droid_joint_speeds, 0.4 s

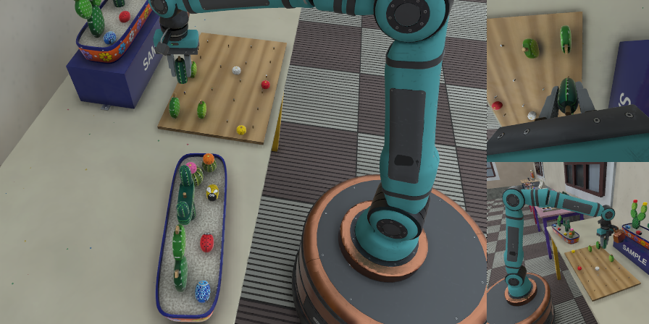R joints 18 9 99 0 71 64, 707 -203 861, 0 1 -100, 99 14 0, 31. Camera 375 655 1583, 11 -61 -78, -98 -18 0

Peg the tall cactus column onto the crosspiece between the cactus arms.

[-0.15, -0.15, -0.17, 0.00, 0.32, 0.15, 0.81]
